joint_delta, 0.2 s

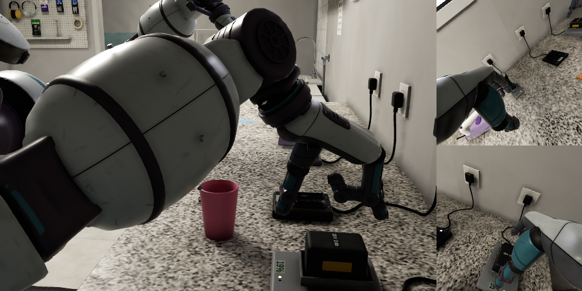R joints 129 50 -71 106 -106 77 -119, 799 -141 134, 0 26 -97, 100 1 0, 78, tips 22 -11 153, 22 121 155, 8 55 93. L joints 29 96 42 104 102 -85 6, 600 531 249, -1 0 -100, -97 26 1, 70, tips 21 -13 153, 30 -103 155, 6 -103 154. Torso joints 275. Camera 725 -713 370, -15 96 -26, 99 15 -1

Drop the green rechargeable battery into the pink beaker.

R519478487546476545600488t499510500i499493499m500500500 L499499499500499501500501t500500500i500499500m500500500 T501
